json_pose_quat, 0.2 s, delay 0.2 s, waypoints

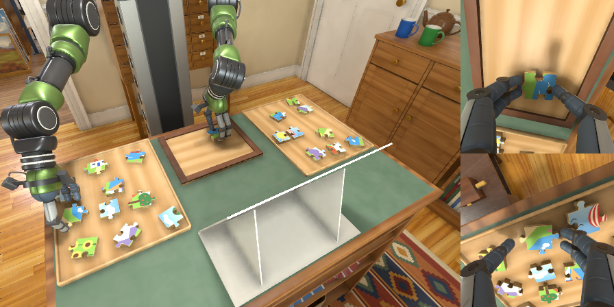R 541 -446 38, -1 0 -100, -96 27 1, 73, tips 0 -45 146, 12 45 147, -12 45 147. L 436 17 48, 7 -1 -100, -99 -11 -7, 47, tips 0 32 145, 12 -32 147, -12 -32 146. Base. Camera 1061 -284 585, -64 36 -68, 48 88 2
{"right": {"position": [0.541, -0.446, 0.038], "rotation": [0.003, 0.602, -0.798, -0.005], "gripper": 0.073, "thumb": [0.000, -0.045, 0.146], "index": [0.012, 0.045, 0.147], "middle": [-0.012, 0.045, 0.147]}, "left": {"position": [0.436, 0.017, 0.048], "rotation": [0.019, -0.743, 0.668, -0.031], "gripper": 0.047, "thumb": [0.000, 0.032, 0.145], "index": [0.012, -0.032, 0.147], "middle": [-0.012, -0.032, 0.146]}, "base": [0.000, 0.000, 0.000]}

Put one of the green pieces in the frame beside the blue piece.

{"right": {"position": [0.542, -0.445, 0.039], "rotation": [0.002, 0.606, -0.796, -0.001], "thumb": [0.000, -0.046, 0.146]}, "left": {"position": [0.430, -0.021, 0.042], "rotation": [0.008, -0.697, 0.717, -0.003], "gripper": 0.032, "thumb": [0.000, 0.028, 0.145], "index": [0.012, -0.027, 0.146], "middle": [-0.012, -0.027, 0.146]}}
